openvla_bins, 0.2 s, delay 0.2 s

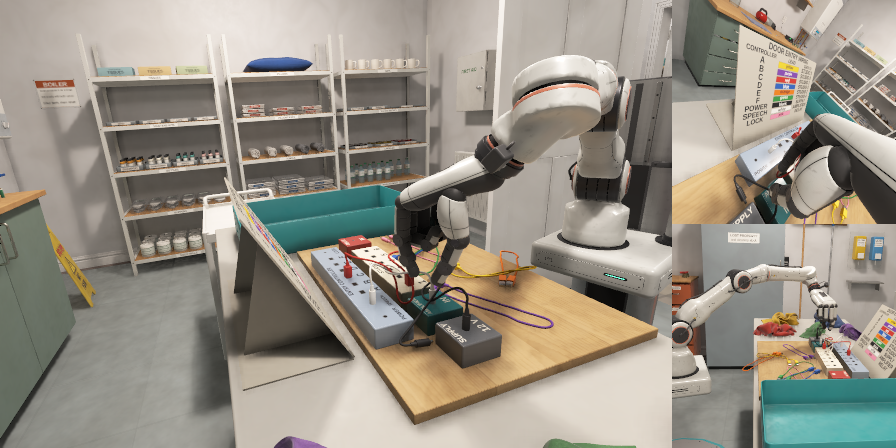R 143 74 581, 0 94 34, -73 -23 65, 9, tips 21 45 177, 22 88 178, 9 62 106, -14 57 93, -30 55 84. Base. Camera 388, -6 -96 -29

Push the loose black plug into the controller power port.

130 140 135 128 132 129 0 128 133 126 129 125 127 128 128 126 128 129 127 128 128 127 128 128 128
